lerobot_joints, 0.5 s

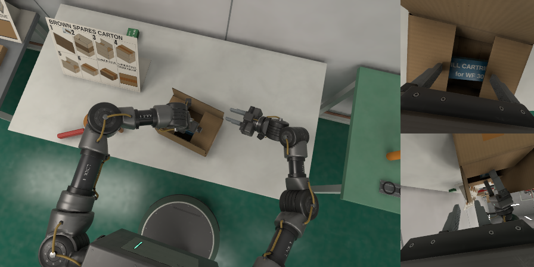R joints 63 22 -54 55 -60 21 32, 676 -70 207, 15 89 -43, -99 16 0, 33. L joints 90 11 -113 81 -61 -8 -29, 604 99 117, 22 -4 -97, -16 -99 0, 110. Torso joints 789. Base. Camera 337 -47 1271, 20 7 -98, 31 -95 0
{"right_j1.pos": 63.2, "right_j2.pos": 22.0, "right_j3.pos": -54.4, "right_j4.pos": 55.4, "right_j5.pos": -60.2, "right_j6.pos": 21.2, "right_j7.pos": 31.9, "right_grip.pos": 30, "left_j1.pos": 90.0, "left_j2.pos": 11.0, "left_j3.pos": -112.6, "left_j4.pos": 81.2, "left_j5.pos": -61.4, "left_j6.pos": -7.9, "left_j7.pos": -28.9, "left_grip.pos": 100, "t1.pos": 789.5, "forward.pos": 0.0, "left.pos": 0.0, "turn_left.pos": 0.0}

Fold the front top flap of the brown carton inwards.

{"right_j1.pos": 63.9, "right_j2.pos": 18.4, "right_j3.pos": -56.4, "right_j4.pos": 50.7, "right_j5.pos": -58.8, "right_j6.pos": 22.0, "right_j7.pos": 30.3, "right_grip.pos": 30, "left_j1.pos": 89.8, "left_j2.pos": 11.1, "left_j3.pos": -112.7, "left_j4.pos": 80.9, "left_j5.pos": -61.1, "left_j6.pos": -7.9, "left_j7.pos": -29.1, "left_grip.pos": 100, "t1.pos": 789.3, "forward.pos": -0.1, "left.pos": 0.0, "turn_left.pos": 0.0}
